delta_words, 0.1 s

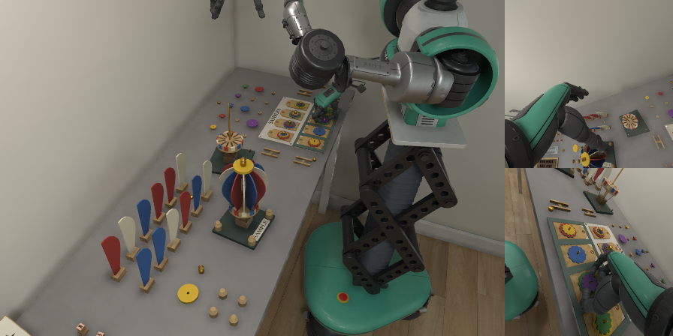R 285 963 1323, 3 100 -5, -93 0 -37, 18, tips 17 23 107, 17 68 108, 6 45 62, -10 43 56, -22 42 51. L -33 433 1072, 0 100 0, 99 0 -11, 96, tips 15 12 123, 21 -106 124, 4 -106 125, -13 -107 122, -28 -104 102. Base. Camera 975, 0 68 74, 100 0 0

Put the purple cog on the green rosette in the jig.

R near 1 close 15t499505498i501494498m500500500r500500500l500500501 L right 0 B500500500
